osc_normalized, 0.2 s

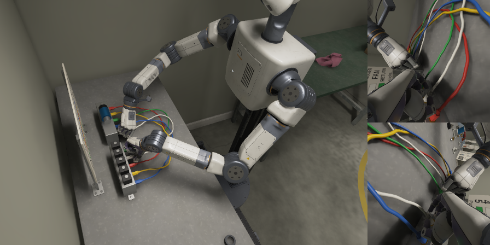R 612 -155 43, 52 -15 -84, -2 98 -19, 10, tips 18 29 106, 18 64 108, 6 45 73, -10 41 65, -22 39 60. L 609 -4 43, 52 11 -85, -2 99 12, 9, tips 18 -30 106, 18 -66 107, 6 -44 73, -10 -40 66, -21 -39 60. Base. Camera 716 612 1026, -32 -56 -76, -91 40 9

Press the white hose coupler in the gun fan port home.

[-0.015, -0.004, 0.121, 0.000, 0.000, 0.000, 0.70, -0.007, -0.022, 0.000, -0.007, 0.030, -0.005, 0.000, 0.000, 0.000, 0.000, -0.006, 0.000, 0.000, 0.000, 0.000, -0.020, 0.005, 0.118, 0.000, 0.000, 0.000, 0.63, -0.007, 0.032, -0.001, -0.010, -0.033, 0.003, 0.000, 0.000, 0.000, 0.000, 0.000, 0.000, 0.000, 0.000, 0.000, 0.000, 0.000, 0.000]
